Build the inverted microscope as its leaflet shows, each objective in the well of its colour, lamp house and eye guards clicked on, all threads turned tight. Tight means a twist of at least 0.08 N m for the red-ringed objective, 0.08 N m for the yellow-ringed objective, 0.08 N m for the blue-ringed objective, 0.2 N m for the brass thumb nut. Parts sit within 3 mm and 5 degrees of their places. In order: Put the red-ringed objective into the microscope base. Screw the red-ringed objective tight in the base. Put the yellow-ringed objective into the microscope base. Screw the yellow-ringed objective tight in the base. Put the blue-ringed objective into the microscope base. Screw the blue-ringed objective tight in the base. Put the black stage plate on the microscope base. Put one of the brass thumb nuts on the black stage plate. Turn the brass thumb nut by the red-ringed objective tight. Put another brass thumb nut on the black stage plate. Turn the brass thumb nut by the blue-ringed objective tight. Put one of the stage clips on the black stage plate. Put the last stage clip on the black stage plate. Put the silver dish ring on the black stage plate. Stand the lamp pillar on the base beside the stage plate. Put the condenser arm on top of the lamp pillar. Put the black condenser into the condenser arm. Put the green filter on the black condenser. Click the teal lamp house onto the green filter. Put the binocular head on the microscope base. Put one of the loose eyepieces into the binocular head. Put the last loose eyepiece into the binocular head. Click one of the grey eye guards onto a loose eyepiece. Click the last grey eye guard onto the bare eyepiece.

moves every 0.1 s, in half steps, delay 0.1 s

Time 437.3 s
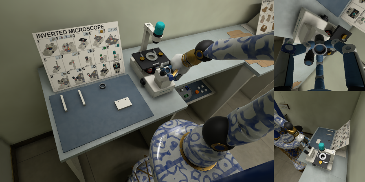C551 R561635397477586545460450577025t500480645i519511645m482511645e609535312

R494522513
R491528514
R491528514m539476466
hold
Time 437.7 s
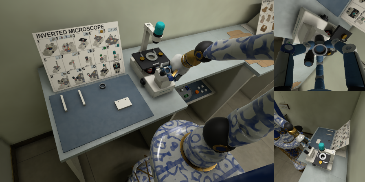C551 R560635398476586545461449577025t500480644i519511644m483511644e607535313

hold
R495514506
R497504501
R499494497
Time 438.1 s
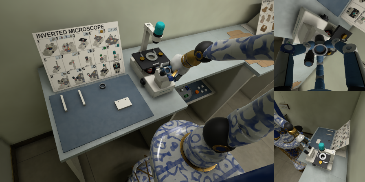C551 R561635398477586545461449577025t500480644i519510644m483512644e608535311

R503488495e522504491
R503488495
hold
hold
